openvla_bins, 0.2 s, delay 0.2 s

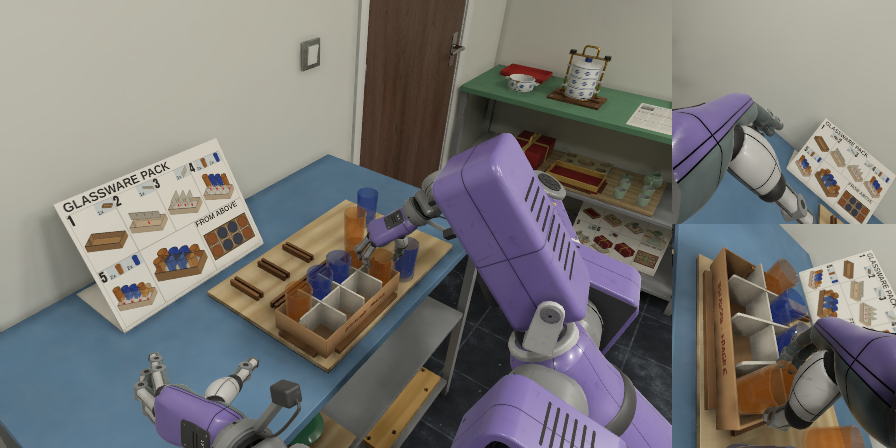R 101 78 1142, -9 63 77, -98 10 -19, 50, tips 15 13 124, 24 78 125, 6 78 125, -10 43 56. L -164 173 621, -8 -26 96, 100 3 9, 96, tips 15 12 123, 21 -106 124, 4 -106 125, -13 -107 122. Base. Camera 815, 3 -83 -56

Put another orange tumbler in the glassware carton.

128 128 128 128 128 128 153 127 125 128 128 131 128 128 131 128 128 128 128 128 128 128 128 128 128 255 128 128 128 128 128 128 128 128 128 128 128 128 128 128 128
